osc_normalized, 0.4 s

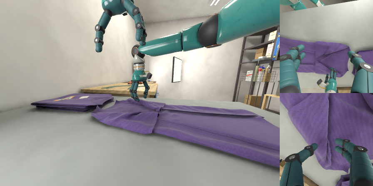R 623 -287 56, 1 -7 -100, -24 97 -7, 46, tips 0 -32 146, 12 30 147, -12 30 147. L 444 -119 259, -14 6 -99, 76 65 -6, 115, tips 0 67 145, 12 -65 146, -12 -65 147. Base. Head -28 10. Camera 178 -44 169, 87 -46 -17, -47 -88 0

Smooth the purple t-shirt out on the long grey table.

[0.010, 0.002, -0.065, 0.000, 0.000, 0.000, 0.27, 0.000, 0.000, 0.000, 0.000, 0.000, 0.000, 0.000, 0.000, 0.000, 0.000, 0.000, 0.000, 0.000, 0.000, 0.000, -0.82, 0.000, 0.000, 0.000, 0.000, 0.000, 0.000, 0.000, 0.000, 0.000, 0.000, 0.000, 0.000, 0.000, 0.000]
